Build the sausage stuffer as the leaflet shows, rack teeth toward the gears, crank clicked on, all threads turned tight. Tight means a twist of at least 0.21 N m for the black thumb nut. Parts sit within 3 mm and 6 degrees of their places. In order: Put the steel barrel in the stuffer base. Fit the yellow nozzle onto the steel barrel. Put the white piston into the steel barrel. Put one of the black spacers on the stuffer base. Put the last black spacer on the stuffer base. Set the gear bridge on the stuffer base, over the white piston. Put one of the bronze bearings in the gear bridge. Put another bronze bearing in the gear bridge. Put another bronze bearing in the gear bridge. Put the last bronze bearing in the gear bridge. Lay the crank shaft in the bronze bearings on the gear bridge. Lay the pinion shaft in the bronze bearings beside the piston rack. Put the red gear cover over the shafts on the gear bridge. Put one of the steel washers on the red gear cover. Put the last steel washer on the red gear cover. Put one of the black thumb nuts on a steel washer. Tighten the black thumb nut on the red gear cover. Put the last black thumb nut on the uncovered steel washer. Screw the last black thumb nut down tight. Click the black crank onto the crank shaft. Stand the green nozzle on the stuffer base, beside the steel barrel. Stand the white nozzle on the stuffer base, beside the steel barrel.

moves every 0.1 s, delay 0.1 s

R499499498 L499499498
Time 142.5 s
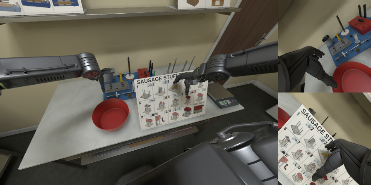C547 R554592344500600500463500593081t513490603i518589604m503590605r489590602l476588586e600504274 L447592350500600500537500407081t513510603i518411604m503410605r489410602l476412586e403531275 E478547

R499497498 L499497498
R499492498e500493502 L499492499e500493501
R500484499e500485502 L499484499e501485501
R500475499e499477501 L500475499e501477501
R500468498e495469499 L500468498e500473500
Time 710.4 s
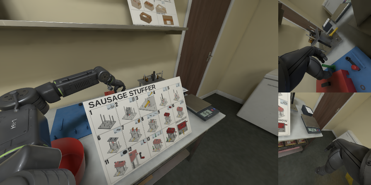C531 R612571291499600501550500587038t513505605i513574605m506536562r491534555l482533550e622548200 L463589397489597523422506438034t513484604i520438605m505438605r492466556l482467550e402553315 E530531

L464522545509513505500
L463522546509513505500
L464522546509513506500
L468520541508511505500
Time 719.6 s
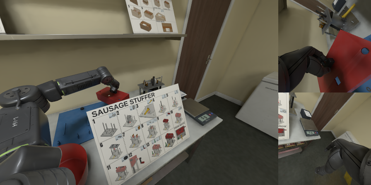C532 R612569291499600500550500587038t513505605i513574605m506536562r491534555l482533550e622547200 L452589401465591524445501416010t513473604i520450605m504450605r491464547l482465543e403551316 E530531

R500476499e500475501 L501474499e501475501
R500475498e500475501 L500474499e501475501
R500475498e500475501 L500474498e501474501
R500475498e500475501 L500473498e501474501
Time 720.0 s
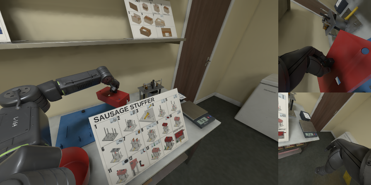C532 R612569291499600500550500587038t513505605i513574605m506536562r491534555l482533550e621547200 L452588401465591524445501416010t513473604i520450605m504450605r491464547l482465543e403551316 E530531

R500475498e500475501 L500472498e501474501
R500474498e500475501 L500472498m500512494e501474501
R500474498e500475501 L500473498e501474501
R500474498e500475501 L501473498e501474501
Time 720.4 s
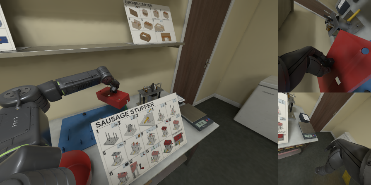C532 R612569291499600500550500587038t513505605i513574605m506536562r491534555l482533550e622547200 L452588401465591524445501416010t513473604i520450605m505450605r491464547l482465543e403551316 E530531

R500473498e500474502 L501472498e501474501
R500472498e500473502 L501471498e502472501
R500474499e500474502 L500471498e501473501
R500474499e500474502 L500471498e501473501
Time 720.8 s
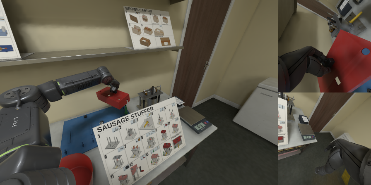C532 R612569291499600500550500587038t513505605i513574605m506536562r491534555l482533550e622547200 L452588401465591524445501416010t513473604i520450605m505450605r491464547l482465543e403551316 E530531

R500475498e500474501 L500472498e501473501
R500473498e500473501 L500472498e501473501
R500473498e500473501 L500471498e502472501
R500474498e500475501 L500473498e502474501
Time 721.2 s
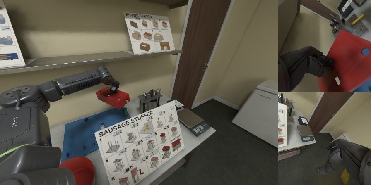C532 R612569291499600500550500587038t513505605i513574605m506536562r491534555l482533550e622547200 L452588401465591524445501416010t513473604i520450605m505450605r491464547l482465543e403551316 E530531

R500477498e500477501 L501475498e502476501
R500478498e500479501 L501477499e502478502
R500480498e501479501 L501478499e501478502
R500483498e501479500 L500481498e501477501
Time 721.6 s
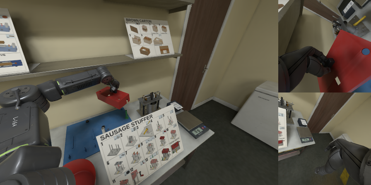C532 R612569291499600500550500587038t513505605i513574605m506536562r491534555l482533550e621547200 L452588401465591524445501416010t513473604i520450605m505450605r491464547l482465543e403551316 E530531

R500488498e501484500 L500486498e501482500
hold
hold
hold
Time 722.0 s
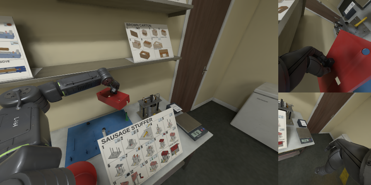C531 R612571291499600500550500587038t513505605i513574605m506536562r491534555l482533550e622548200 L452590401465591524445501416010t513473604i520450605m505450605r491464547l482465543e403551316 E530531

hold
hold
B505496504
B516488513
B528479523
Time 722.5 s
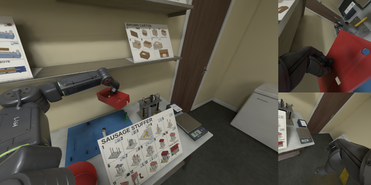C531 R612571291500600501550500587038t513505605i513574605m506536562r491534555l482533550e622548200 L453590401465591524445501416010t513473604i520450605m505450605r491464547l482465543e404551316 E530531

L507499501 B537472531
B544467537
B548464540
B548464540
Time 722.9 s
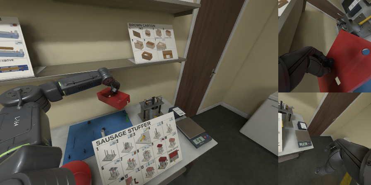C531 R612571291499600501550500587038t513505605i513574605m506536562r491534555l482533550e622548200 L453590401465591524445501416010t513473604i520450605m505450605r491464547l482465543e404551317 E530531

B544467536
B536472531
B527480523
B516488513
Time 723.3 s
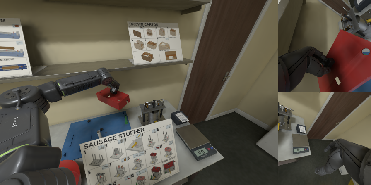C532 R611572290499600500550500587038t513505605i513574605m506536562r491534555l482533550e620548199 L452590400465590524445501416010t513473604i520450605m505450605r491464547l482465543e401551315 E530531

B507494506
B508490509
B517481518
B527470528
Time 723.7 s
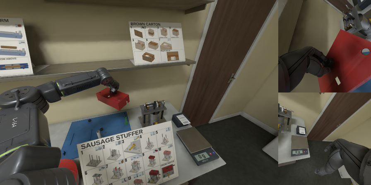C532 R611571290500600501550500587038t513505605i513574605m506536562r491534555l482533550e622548199 L452590400465591524446502416010t513473604i520450605m505450605r491464547l482465543e404551315 E530531

Li498511496m499512493 B534462534
B539457538
B541456540
B539458539
